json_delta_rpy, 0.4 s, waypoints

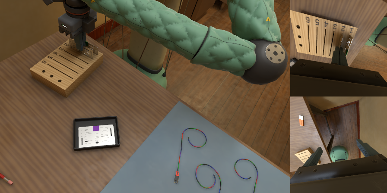R 822 -169 239, 0 0 -100, 0 -100 0, 110. L 589 152 71, 0 0 -100, -99 -14 0, 1. Camera 953 579 581, -55 -25 -80, -60 79 16

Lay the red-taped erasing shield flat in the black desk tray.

{"right": {"position": {"x": 0.0, "y": -0.1, "z": 0.0}, "rotation": {"roll": 0.0, "pitch": -0.1, "yaw": 0.0}}, "left": {"position": {"x": 5.9, "y": 7.6, "z": 49.2}, "rotation": {"roll": 0.6, "pitch": -1.1, "yaw": 1.3}}}
